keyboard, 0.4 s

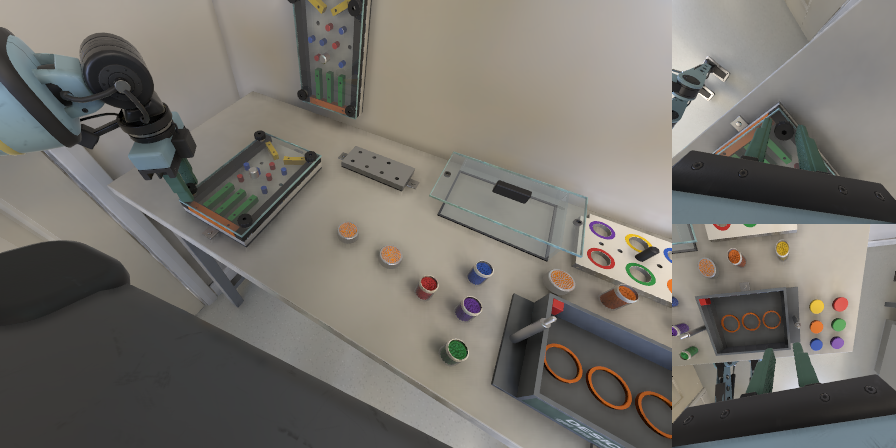R 428 246 -11, 0 100 0, 92 0 -40, 26. L -278 373 364, 0 100 0, -13 0 99, 33. Base. Camera 429, 0 80 60, 100 0 0

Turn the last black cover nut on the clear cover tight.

L> q4
